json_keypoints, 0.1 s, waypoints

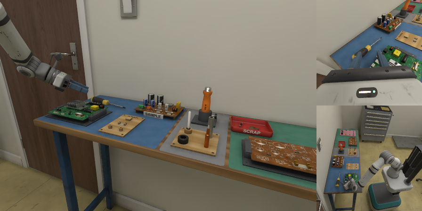R 678 75 84, 50 -72 -48, -81 -58 3, 46. Base. Camera 11 -457 294, 91 26 -33, 28 -96 2
{"arm": {"points": [618.6, 161.5, 142.2, 704.9, 94.1, 83.1, 651.2, 55.8, 85.1]}, "base": [0.0, 0.0, 0.000]}

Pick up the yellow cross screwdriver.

{"arm": {"points": [695.4, 180.0, 146.0, 738.2, 84.9, 78.0, 672.5, 78.1, 78.3]}, "base": [0.1, 0.0, 0.000]}
